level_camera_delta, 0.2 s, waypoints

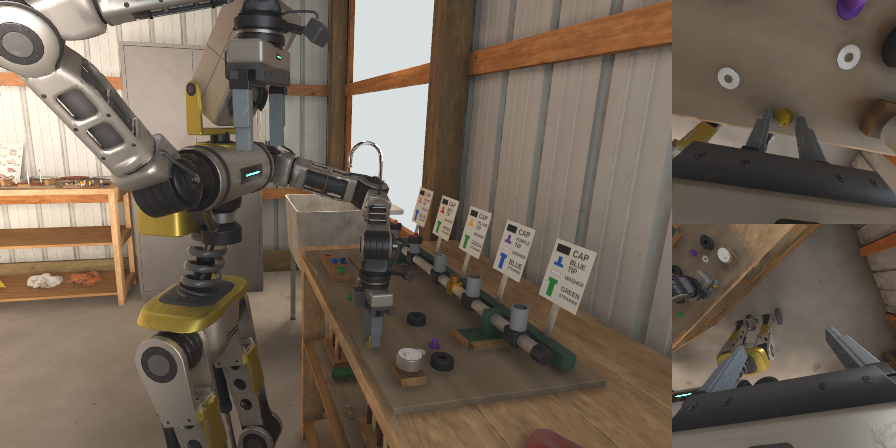R -101 31 619, 0 100 0, -20 0 -98, 110. L 90 464 887, 0 100 0, 22 0 -97, 34. Base. Camera 499, 1 23 97, 100 -2 0

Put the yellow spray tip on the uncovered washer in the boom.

R500500500 L501500499500499500476 B500500500
